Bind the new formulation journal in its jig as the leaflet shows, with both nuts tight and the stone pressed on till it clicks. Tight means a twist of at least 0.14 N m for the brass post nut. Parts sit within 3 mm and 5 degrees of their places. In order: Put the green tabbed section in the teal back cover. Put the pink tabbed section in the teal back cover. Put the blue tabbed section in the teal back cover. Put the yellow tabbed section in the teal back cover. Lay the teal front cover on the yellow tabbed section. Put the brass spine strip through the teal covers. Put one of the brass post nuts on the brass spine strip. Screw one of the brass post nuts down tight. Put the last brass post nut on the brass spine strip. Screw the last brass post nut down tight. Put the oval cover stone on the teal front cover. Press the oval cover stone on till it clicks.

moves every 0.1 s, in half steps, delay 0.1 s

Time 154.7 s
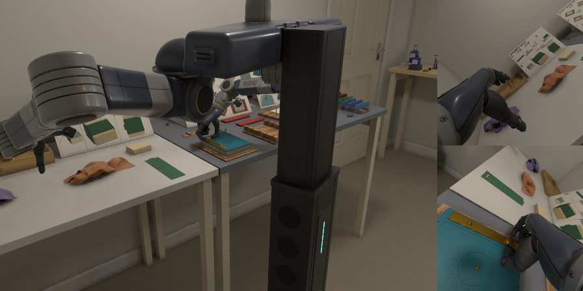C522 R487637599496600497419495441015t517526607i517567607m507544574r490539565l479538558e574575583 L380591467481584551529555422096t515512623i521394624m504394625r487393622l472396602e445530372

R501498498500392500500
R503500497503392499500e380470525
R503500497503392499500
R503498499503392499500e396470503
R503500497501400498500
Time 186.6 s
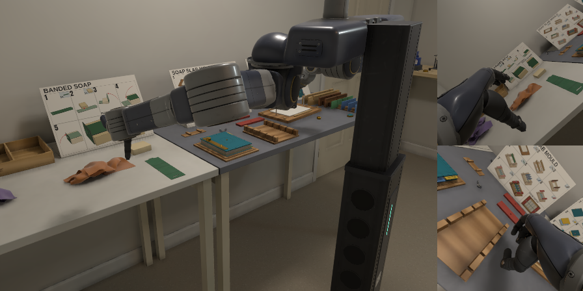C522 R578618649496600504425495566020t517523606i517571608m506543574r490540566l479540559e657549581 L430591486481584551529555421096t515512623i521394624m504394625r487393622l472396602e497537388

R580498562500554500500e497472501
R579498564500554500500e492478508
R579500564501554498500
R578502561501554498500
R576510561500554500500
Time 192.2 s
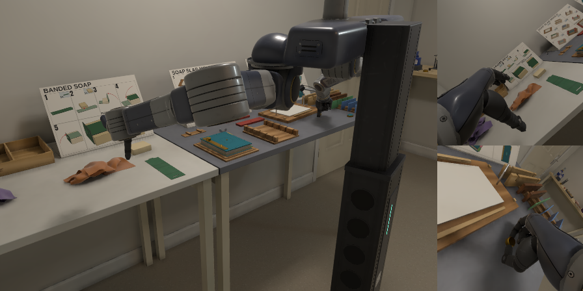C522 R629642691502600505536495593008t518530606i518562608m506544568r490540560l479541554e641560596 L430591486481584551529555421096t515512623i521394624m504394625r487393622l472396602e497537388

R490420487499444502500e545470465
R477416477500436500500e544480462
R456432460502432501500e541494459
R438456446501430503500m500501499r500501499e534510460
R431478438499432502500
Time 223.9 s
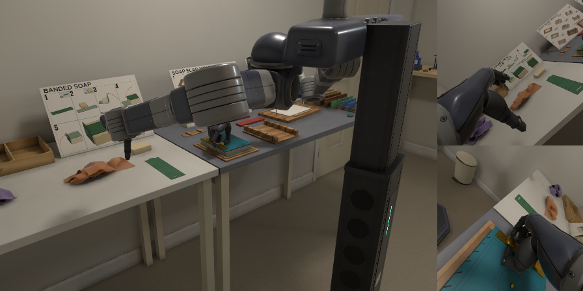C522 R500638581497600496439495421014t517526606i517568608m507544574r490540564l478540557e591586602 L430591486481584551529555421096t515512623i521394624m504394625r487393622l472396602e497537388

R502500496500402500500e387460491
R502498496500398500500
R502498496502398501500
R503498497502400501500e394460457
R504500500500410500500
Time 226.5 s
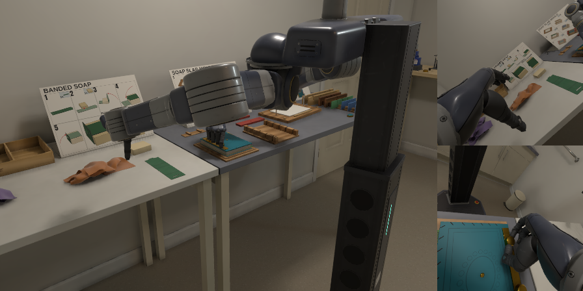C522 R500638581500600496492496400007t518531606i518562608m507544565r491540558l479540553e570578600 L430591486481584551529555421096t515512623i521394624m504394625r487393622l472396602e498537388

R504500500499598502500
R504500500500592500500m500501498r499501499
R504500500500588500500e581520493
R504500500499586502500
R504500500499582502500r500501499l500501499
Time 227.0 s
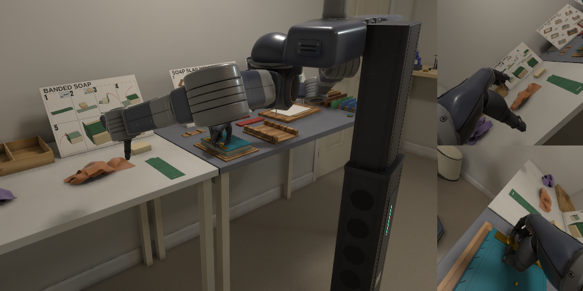C522 R500638581496600497417495444008t517531606i518562608m507545563r490541557l478541551e597587601 L430591486481584551529555421096t515512623i521394624m504394625r487393622l472396602e497537388

R505500498500576500500
R503500497500574500500
R503500497500576500500
R503500497502580501500
R502500496503588499500
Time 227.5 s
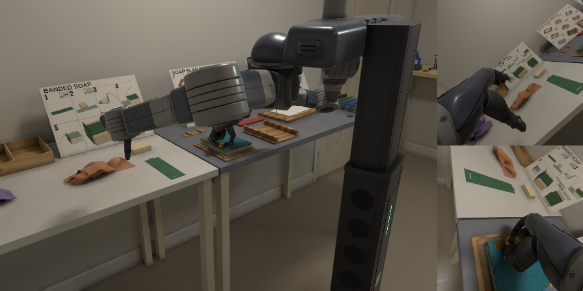C522 R501638582495600500401495515007t517531606i518562608m507545563r490542556l478542551e606595595 L430591486481584551529555421096t515512623i521394624m504394625r487393622l472396602e497537388

R502498496503596499500
R503500497503602499500e424548444
R503500497501602498500
R503500497501592498500e408512472
R503498497503574499500
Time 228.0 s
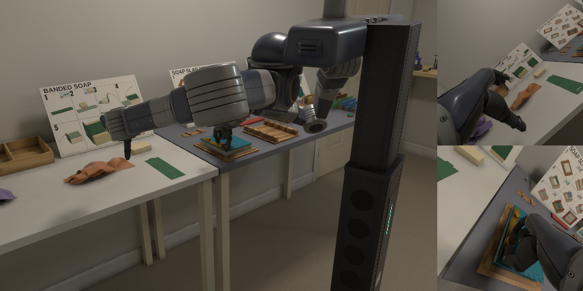C522 R501638581497600503452496587008t517531607i518562608m507545563r490542556l478542551e591610579 L430591486481584551529555421096t515512623i521394624m504394625r487393622l472396602e497537388

R503498499503542499500
R503498499
R503498499501502498500
hold
hold
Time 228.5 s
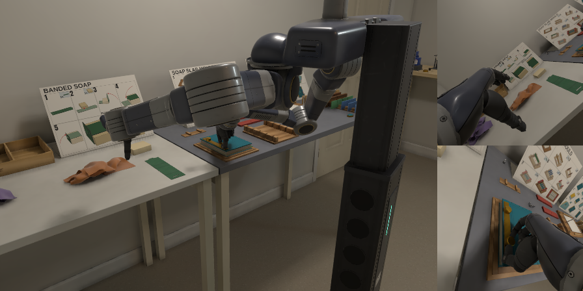C522 R501638581498600505477495597008t517531607i518562608m507545563r490542556l478542551e580610576 L430591486481584551529555421096t515512623i521394624m504394625r487393622l472396602e497537388

R503498499500500500500t501504498i501495498r500501500
Rt500501499i500498499
R502500501500494500500t500499500i500501500r500499500
R502500501500484500500t500497500i500502500r500499500
R502498501500466500500t500496500i500503500
R502500501500448500500t500495501i500504500e552498516
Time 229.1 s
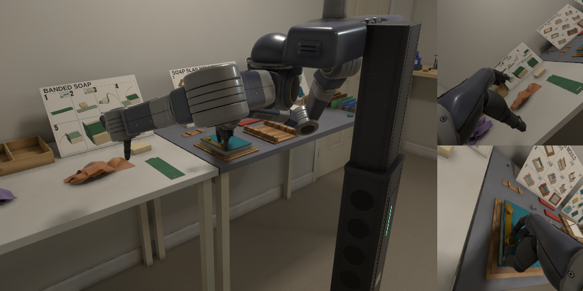C522 R501638581498600505468495595010t517529607i518564608m507545563r490542556l478542551e582611577 L430591485481584551529555421096t515512623i521394624m504394625r487393622l472396602e497537388

R502500501500426500500t500497500
R501500503500406500500t500499500m500499503r500499502l500499501e585480536
R502500501500398500500
R504500502499400502500e565442562
R502500501497406501500r500500501l500500501
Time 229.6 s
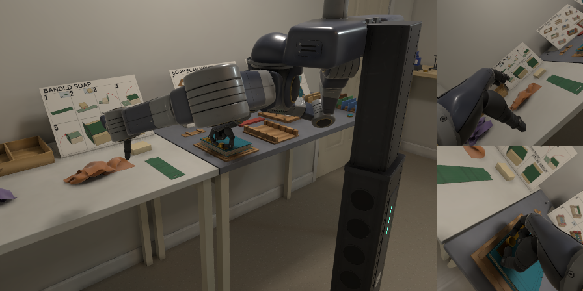C522 R500638581496600503409495542015t517526606i518568609m507544565r490541558l478541551e600606584 L430591486481584551529555421096t515512623i521394624m504394625r487393622l472396602e497537388

R501500503498414499500l501500501
R501498503499422502500m500500503r500500502l501499502
R500498500499426502500i500500499m500500505r500500504l501498503
R500498500497424501500m500500506r500499504l501498503
R500496500497422501500m500500505r500499504l501498503
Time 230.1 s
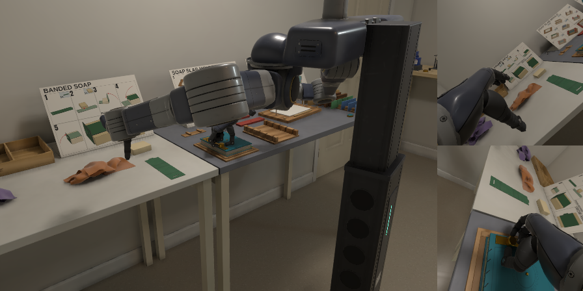C522 R500638581496600499406496466014t517526607i518567608m507543569r490541561l479540554e604588600 L430591486481584551529555421096t515512623i521394624m504394625r487393622l472396602e497537388

R498496499499420502500m500500504r500500504l500499503
R499498497500414500500r500500502
R502498496500408500500r500500502
R501498498500406500500l500500501e397470498
R501500498500402500500
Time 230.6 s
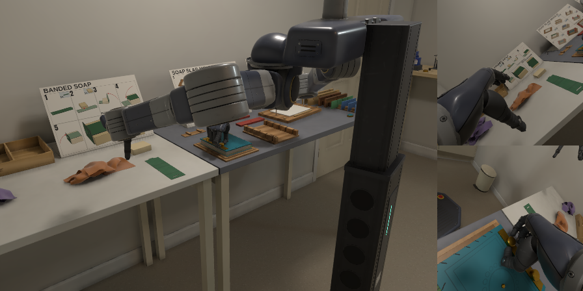C522 R500638581498600496460495408014t517526607i518567608m507543574r490540565l479538558e587583603 L430591486481584551529555421096t515512623i521394624m504394625r487393622l472396602e497537388

R502498496500398500500l500501501
R502498496500396500500e383460464
R502498496500398500500l500501501
R500498496502410501500
R501500498503426499500e435476459
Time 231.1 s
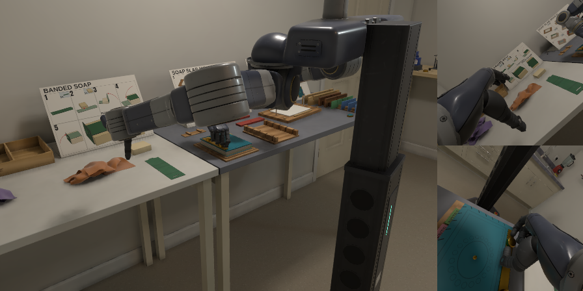C522 R501638580502600495552494415015t518526607i518567608m507543574r490540566l478539559e557573596 L430591486481584551529555421096t515512623i521394624m504394625r487393622l472396602e497537388

R502500501503456499500
hold
hold
hold
R504500500
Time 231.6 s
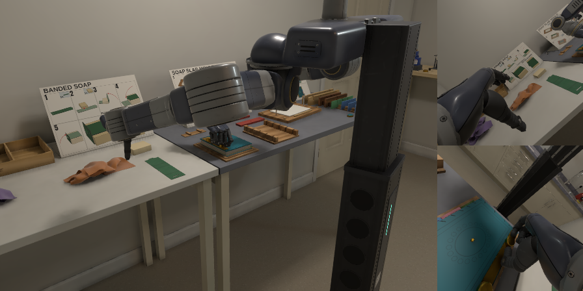C522 R500638580504600497573495432015t517526607i518567608m507543574r490540566l478539559e549570591 L430591486481584551529555421096t515512623i521394624m504394625r487393622l472396602e498537388

hold
Rt500505500i500495500
hold
Ri500495500
Rt500498499i500495500
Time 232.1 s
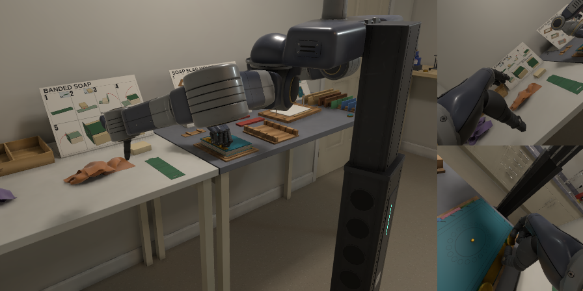C522 R500638580504600497573495431010t517529607i518564608m507543574r490540566l478539559e549570591 L430591486481584551529555421096t515512623i521394624m504394625r487393622l472396602e498537388

Rt500499499i500499499
Rt501502498i501497498m500500498r500501499l501500499
Rt501506498i501496497m500500497r500500497l501500497
Ri501495498m500500497
R502498501499516502500t501506498i501494498m500500497r500500497
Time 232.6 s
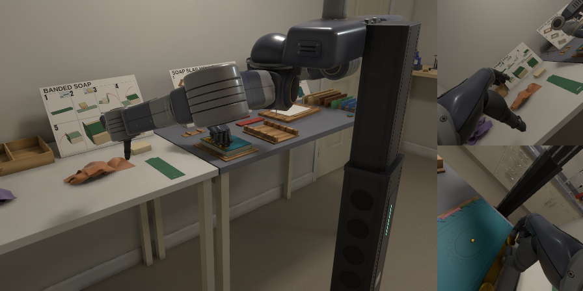C522 R500638580504600497573495431009t517529606i518562607m507543572r491540564l479539558e549570591 L430591486481584551529555421096t515512623i521394624m504394625r487393622l472396602e498537388

R502498501499546502500m500500497r500500497l500500498
R504500502500574500500m500500497l500500498e557518535
R504500502500592500500i501493497m500500497r499500497l500501498
R504500502497602501500m500500497r499500497l501501498
R504498502497604501500e613536535
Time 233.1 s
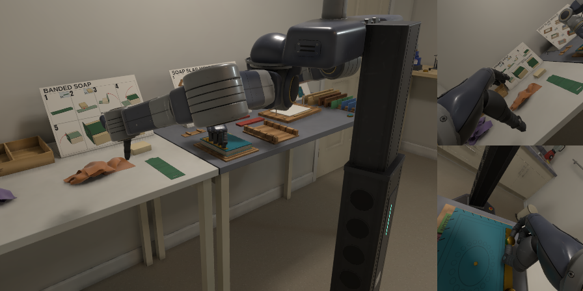C522 R500638580501600496521496402007t517531606i518562607m507544567r490540560l479540554e561574598 L430591486481584551529555421096t515512623i521394624m504394625r487393622l472396602e498537388

R504498502500602500500m500500497r500501498l500501498
R504498502500602500500
R504498502499598502500e604528501
R504498500499592502500m500501498r500501499l500501498
R504498500499586502500
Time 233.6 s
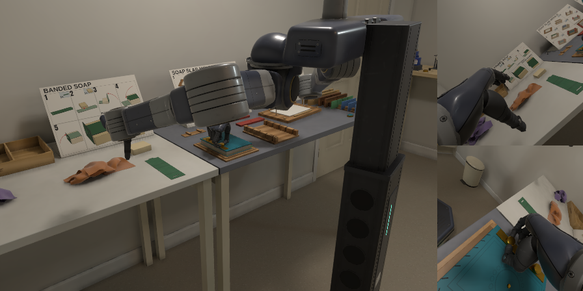C522 R500638581497600496432495427007t518531606i518562608m507544564r490541557l478541552e591584603 L430591486481584551529555421096t515512623i521394624m504394625r487393622l472396602e498537388

R503498499499582502500
R503498499502578501500t500504498m500501500r500501499
R503498497502574501500
R503498497499574502500
R503498497500574500500
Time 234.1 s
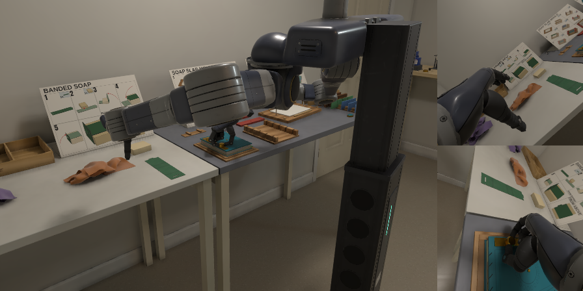C522 R500638581495600499400495493007t517531606i518562608m507545563r490542556l478542551e605588600 L430591486481584551529555421096t515512623i521394624m504394625r487393622l472396602e497537388

R503498497502580501500
R502498496502590501500e458570441
R502498496502598501500
R503498499503604499500e413544450
R503498499501598498500
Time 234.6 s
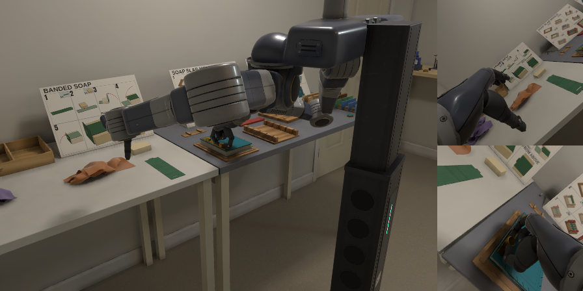C522 R501638581495600503429495570007t517531606i518562608m507545563r490542556l478542550e598606585 L430591486481584551529555421096t515512623i521394624m504394625r487393622l472396602e497537388

R503498497501586498500e410508471
R503498497503560499500
R503498497503526499500
hold
R503498499
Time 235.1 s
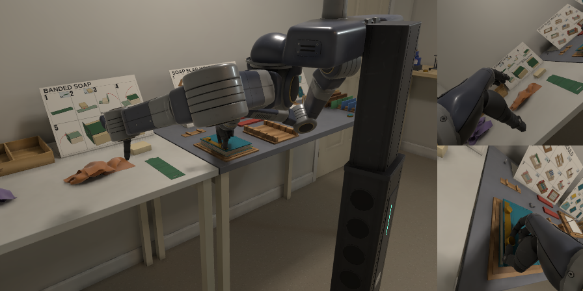C522 R501638581498600505476495597007t517531606i518562608m507545563r490542556l478542550e580609578 L430591486481584551529555421096t515512623i521394624m504394625r487393622l472396602e497537388

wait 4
R501498498
hold
hold
Rt501502499i501496498
Rt501500500i500499500
R503498499500494500500t500498500i500501500
R503498499500484500500t500497501i500503500
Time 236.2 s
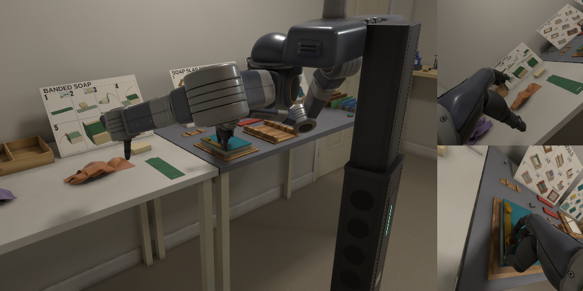C522 R501638581498600505475495597008t517531607i518563608m507545563r490542556l478542550e580609578 L430591486481584551529555421096t515512623i521394624m504394625r487393622l472396602e497537388

R502498501500466500500t500496500i500503499
R502498501500448500500t499496499i499503499e552496520
R504500502500424500500i499503500m500500501r500500501l500500501
R501500503500404500500t500499500m500499505r500500503l500498504e587474541
R501498503499398502500i500501500m500498507r500499504l501497504
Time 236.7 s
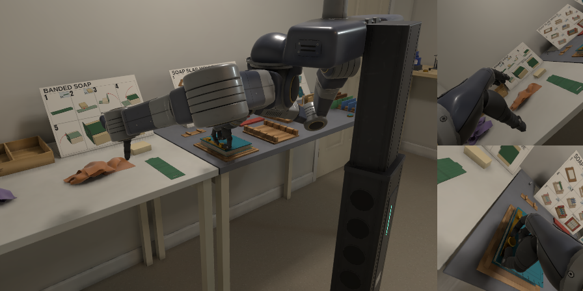C522 R500638581497600504431495572016t516526606i517568608m507545563r490542556l478542551e592608582 L430591486481584551529555421096t515512623i521394624m504394625r487393622l472396602e497537388

R502498501499400502500m500498508r500498507l500499503e562436563
R502500501499408502500t501500500m500500506l500500502
R501500503498418499500r500499505l500500502
R501498503498424499500m499500502
R500498500497426501500l500500502
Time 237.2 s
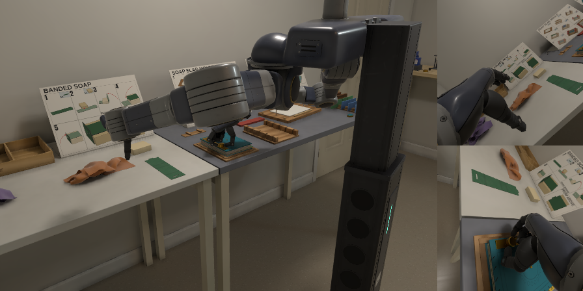C522 R500638581496600500400496493015t517526606i517568608m507544573r490540565l478540556e605591598 L430591486481584551529555421096t515512623i521394624m504394625r487393622l472396602e497537388

R500496500497426501500m500500501l500500502
R497496501499424502500m500500501r500500501
R498498499499418502500l501500502
R500498496499412502500l501499502
R502498496500406500500
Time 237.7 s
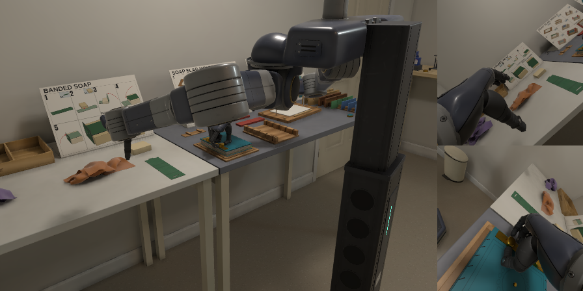C522 R500638581497600497432495427015t517526606i517568608m506543574r490540566l479540559e596583604 L430591486481584551529555421096t515512623i521394624m504394625r487393622l472396602e497537388

R501498498500402500500e391470495
R501498498500398500500
R502498496500396500500
R503498497500396500500e383462459
R505500498502398501500
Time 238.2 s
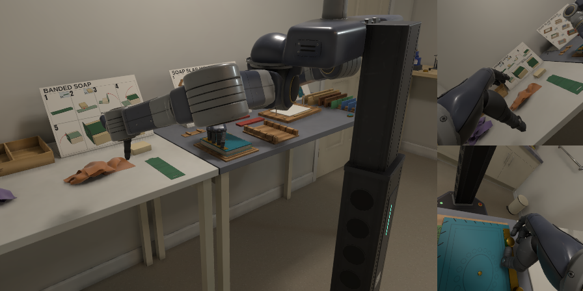C522 R500638580501600494520494402015t517526606i517568608m506543574r490540566l479539560e567576600 L430591486481584551529555421096t515512623i521394624m504394625r487393622l472396602e497537388

R503500499502408501500
R504500500503424499500
R506498502503456499500
hold
R504500502502498501500
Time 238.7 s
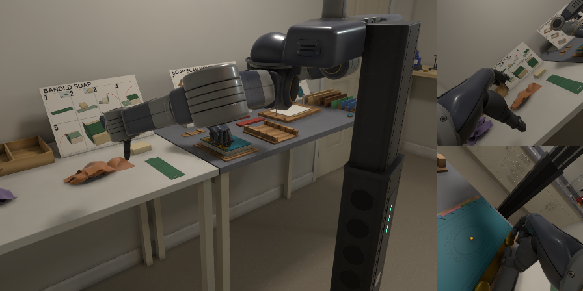C522 R500638579504600496575494435015t517526606i517568608m506543574r490540566l479539560e548570590 L430591485481584551529555421096t515512623i521394624m504394625r487393622l472396602e498537388

hold
hold
hold
hold
Rt500505500i500495500
hold
